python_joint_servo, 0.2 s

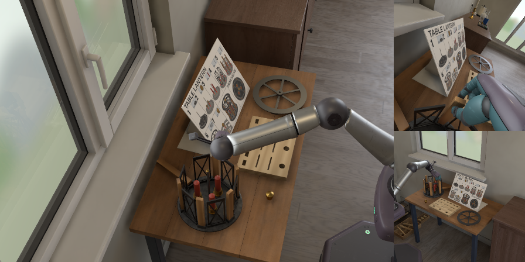R joints 1 58 29 54 -68 83 130, 728 1 200, 24 -6 -97, -5 -100 5, 1, tips 16 36 124, 16 58 125, 7 45 62, -10 43 56, -22 42 50. Torso joints 594. Base. Camera 411 1055 1631, 22 -60 -77, -96 -28 -5
arm.servo_j([0.020, 1.019, 0.514, 0.937, -1.182, 1.456, 2.262])
arm.gripper.move(0.001)
arm.move_thumb(0.016, 0.036, 0.124)
arm.move_index(0.016, 0.058, 0.125)
arm.move_middle(0.007, 0.045, 0.062)
arm.move_ring(-0.010, 0.043, 0.056)
arm.move_little(-0.022, 0.042, 0.050)
torso.move(0.594)
base.move(0.000, 0.000, 0.000)

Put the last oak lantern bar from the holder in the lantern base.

arm.servo_j([0.011, 1.030, 0.511, 0.914, -1.178, 1.474, 2.260])
arm.gripper.move(0.000)
arm.move_thumb(0.017, 0.048, 0.120)
arm.move_index(0.018, 0.048, 0.121)
arm.move_middle(0.007, 0.045, 0.063)
arm.move_little(-0.021, 0.041, 0.051)
